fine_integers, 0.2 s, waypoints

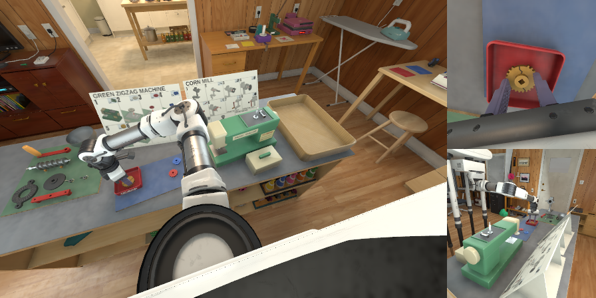R 656 322 38, 0 1 -100, -87 -49 -1, 40. Base. Camera 241 -21 671, 57 -17 -80, -29 -96 0
65597,32169,3750,-27017,15891,-4,4028,0,0,0

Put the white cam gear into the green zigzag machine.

65696,29008,7750,-27088,15771,-5,4028,1,41,1
